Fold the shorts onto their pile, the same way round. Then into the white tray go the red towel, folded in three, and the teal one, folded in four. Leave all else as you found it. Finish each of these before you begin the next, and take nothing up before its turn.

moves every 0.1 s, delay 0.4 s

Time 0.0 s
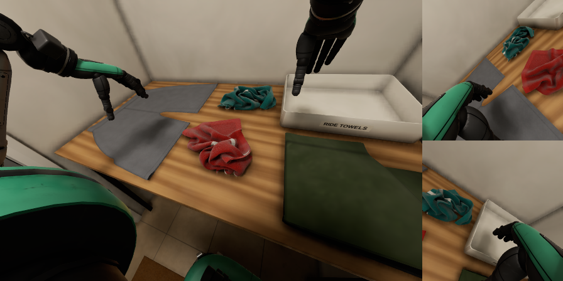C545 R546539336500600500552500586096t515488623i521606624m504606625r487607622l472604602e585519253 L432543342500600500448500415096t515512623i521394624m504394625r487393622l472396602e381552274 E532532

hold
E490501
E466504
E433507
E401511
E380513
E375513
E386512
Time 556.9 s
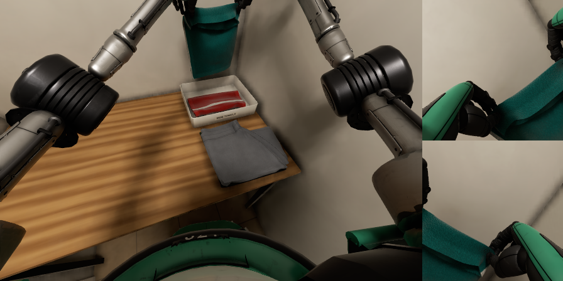C554 R525530429474583550474444579000t516546621i518561626m504559625r488553621l472554609e566534311 L482530414497583556517556419002t518456622i520438627m505441626r487448622l472446609e444534300 E493549

Re489509501
Re487509501
Re487508501
Re486507501
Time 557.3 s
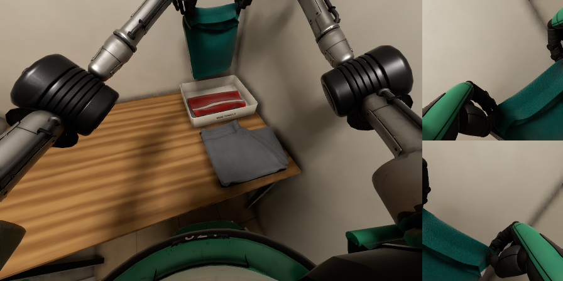C554 R525529429474583550474444579000t516546621i518561626m504559625r488553621l472554609e566534311 L482530414497583556517556419002t518456622i520438627m505441626r487448622l472446609e444534300 E493549

Re486506500
hold
hold
hold
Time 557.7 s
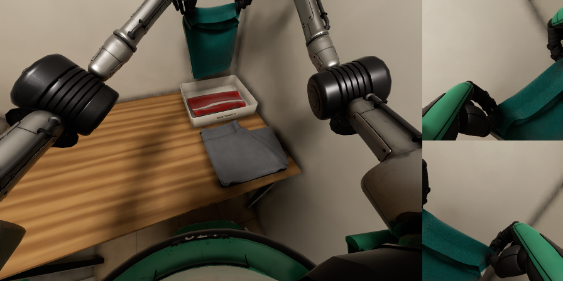C554 R525529429474583550474444579000t516546621i518561626m504559625r488553621l472554609e561537311 L482530414497583556517556419002t518456622i520438627m505441626r487448622l472446609e444534300 E493549

hold
hold
hold
hold
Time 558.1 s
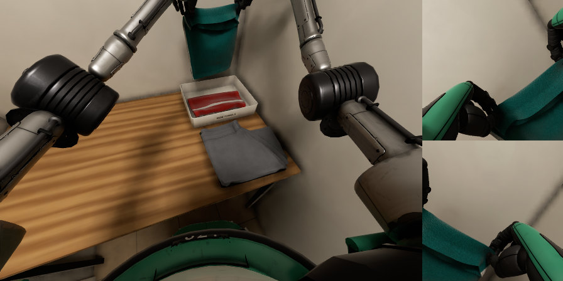C553 R525530429474583550474444579000t516546621i518561626m504559625r488553621l472554609e557539312 L482530414497583556517556419002t518456622i520438627m505441626r487448622l472446609e444534300 E493549

R500504500e496506501 L500504500e503509501
R500513501e495517503 L500513500e506522502
R499523501499500500500e497527504 L500524501499500500500e508534503
R499527502e500532504 L500528502e508539504
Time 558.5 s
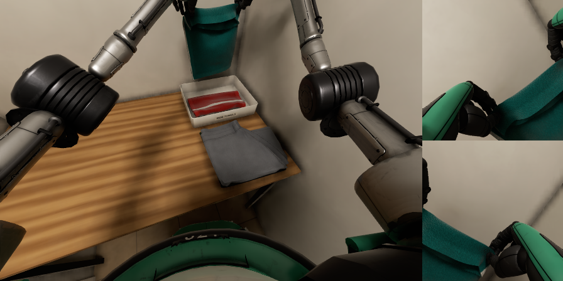C553 R525530429474583550474444579000t516546621i518561626m504559625r488553621l472554609e557539311 L482530414497583556517556419002t518456622i520438627m505441626r487448622l472446609e444534300 E493549

R500526501e501533505 L500527502e506538504
R501522500e501531505 L501522500500500500500e505534504
R500517499e501528505 L501517498e505531505
R500516498e501528505 L501516498e506532504
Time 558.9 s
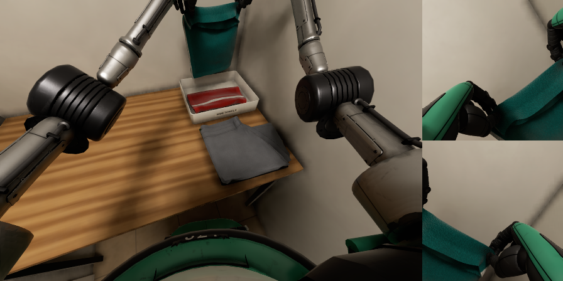C555 R525531427474583549474445579000t516546621i518561626m504559625r488553621l472554609e556540310 L482532413497583556517555419002t518456622i520438627m505441626r487449622l472446609e446537298 E493549

R500514498e501528506 L500515498e507531505
R500508498e501523506 L500509499e508527505
R500499498501500500500 L500500498501500500500e508514503
hold
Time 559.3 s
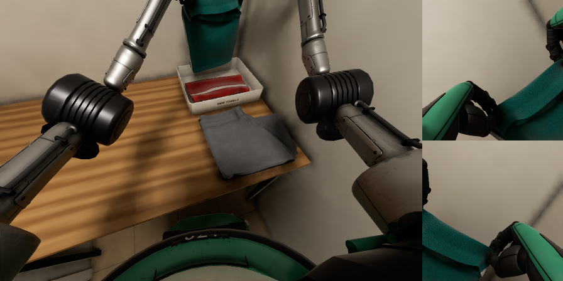C557 R525531424474583549474445579000t516546621i518561626m504559625r488553621l472554609e557543308 L483531409497583556517555418002t518456622i520438627m505441626r487449622l472446609e449542296 E493549

hold
hold
hold
hold
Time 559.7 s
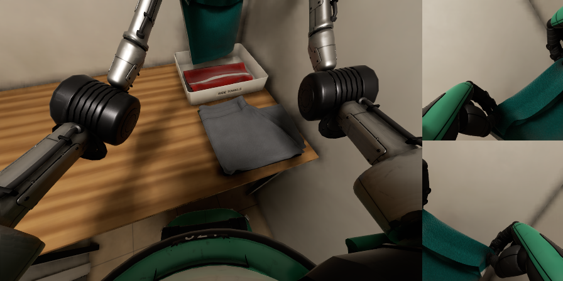C559 R526526420474583550474444579000t516546621i518561626m504559625r488553621l472554609e558545307 L483526405497583556517556419002t518456622i520438627m505441626r487449622l472446609e452545294 E493549

hold
hold
hold
hold
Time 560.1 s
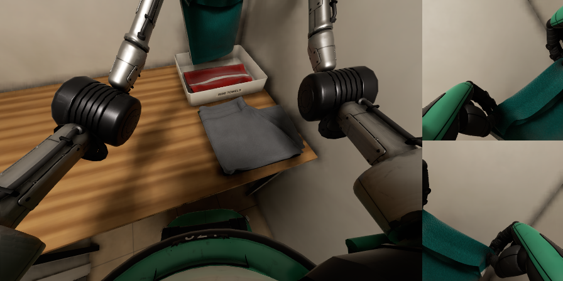C559 R526526420474583550474444579000t516546621i518561626m504559625r488553621l472554609e558545307 L483527405497583556517556419002t518456622i520438627m505441626r487449622l472446609e452545294 E493549

hold
L500500500
hold
hold
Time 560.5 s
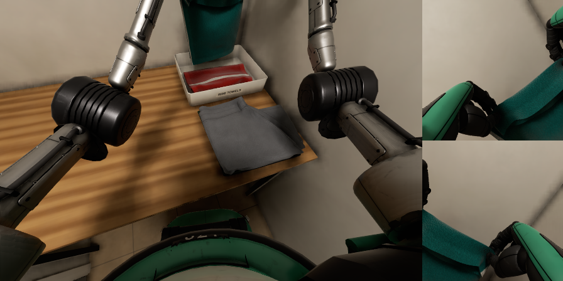C559 R526526420474583550474444579000t516546621i518561626m504559625r488553621l472554609e558545308 L483527405497583556517556419002t518456622i520438627m505441626r487449622l472446609e452545295 E493549

hold
hold
hold
hold
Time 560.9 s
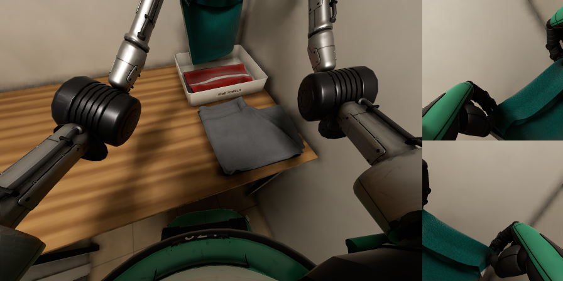C559 R526526420474583550474444579000t516546621i518561626m504559625r488553621l472554609e558545307 L483527405497582556517556419002t518456622i520438627m505441626r487449622l472446609e452545294 E493549

hold
hold
R500500501 L500500501
R500502502e503500500 L499502502e496498501
R499504502e505500500 L499503503e494497501
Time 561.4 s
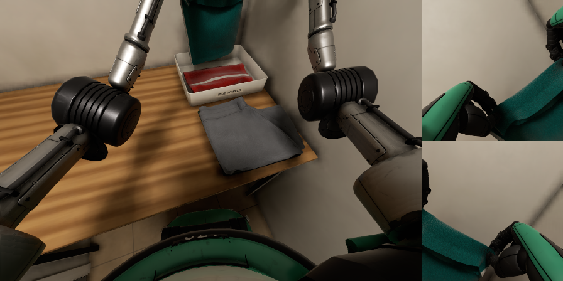C559 R526526420474583550474444579000t516546621i518561626m504559625r488553621l472554609e558545307 L483527405497583556517556419002t518456622i520438627m505441626r487449622l472446609e452545294 E493549

R499506503501500501500e505501499 L498505504501500500500e494498501
R498507503e502503499 L498506505e495498501
R499509502 L498508504e495500501
R499510502 L499509502e495501501
R500510501 L500508501e494502500
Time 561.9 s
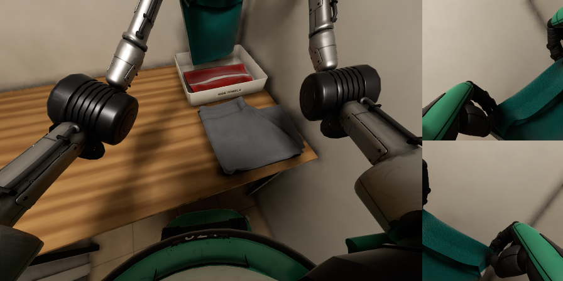C559 R526527421474583550474444579000t516546621i518561626m504559625r488553621l472554609e559544307 L483528406497583556517556419002t518456622i520438627m505441626r487449622l472446609e451544295 E493549

R500510500 L500509500e494503500
R500510499 L500510499e494504500
R500508499 L500509499e494503499
R501508499 L500509499500499500500e494502499
